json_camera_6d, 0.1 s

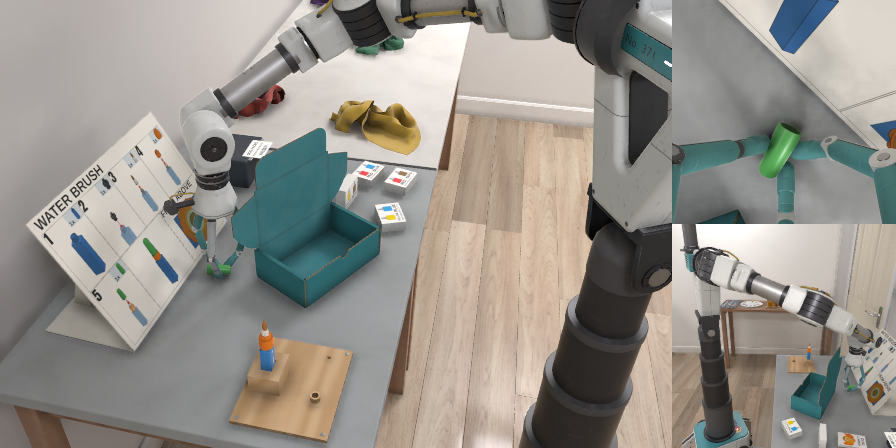R -229 86 1349, -3 80 60, 6 -60 80, 16, tips 0 -20 199, 8 7 198, -9 7 197. Base. Camera 893, 0 -80 -60
{"arm": {"position": [-0.229, 0.086, 1.349], "rotation": [-0.998, -0.059, 0.027, 0.058, -0.599, 0.799], "gripper": 0.016, "thumb": [0.000, -0.020, 0.199], "index": [0.008, 0.007, 0.198], "middle": [-0.009, 0.007, 0.197]}, "base": [0.000, 0.000, 0.000]}

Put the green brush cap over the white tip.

{"arm": {"position": [-0.230, 0.078, 1.344], "rotation": [-0.998, -0.059, 0.027, 0.058, -0.599, 0.799], "gripper": 0.001, "thumb": [0.000, -0.006, 0.195], "index": [0.005, -0.002, 0.195], "middle": [-0.007, 0.000, 0.196]}, "base": [0.000, 0.000, 0.000]}
